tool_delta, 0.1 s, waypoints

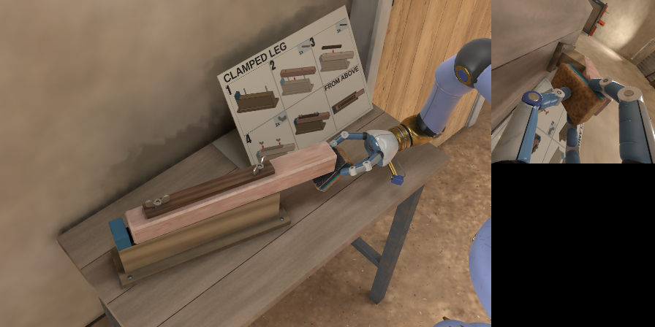R 209 1059 895, -91 13 -40, -12 -99 -5, 41, tips 0 -13 145, 33 16 145, -32 16 146. Base. Camera 1153, -1 76 65, 100 1 0

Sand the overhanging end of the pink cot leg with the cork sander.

R501514482500500501485t500504498i460493482m540493480 B500499500
